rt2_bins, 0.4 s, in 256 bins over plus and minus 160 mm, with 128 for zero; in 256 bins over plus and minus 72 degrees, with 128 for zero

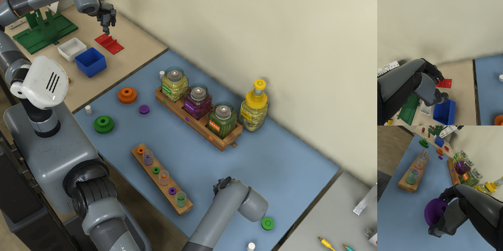R 411 -361 73, 0 0 -100, 29 96 1, 70, tips 17 3 124, 27 89 125, 6 90 124, -13 42 56. L 444 413 252, 1 0 -100, -70 -71 -1, 33, tips 17 -22 124, 26 -72 125, 6 -72 125, -13 -40 67. Base. Camera -1 -706 1207, 35 47 -81, 81 -58 1

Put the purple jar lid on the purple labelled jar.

0 158 181 171 128 128 123 109 128 128 128 128 128 128 128 128 128 128 128 128 128 128 128 128 128 128 167 128 128 128 128 128 128 128 128 128 128 128 128 128 128 128
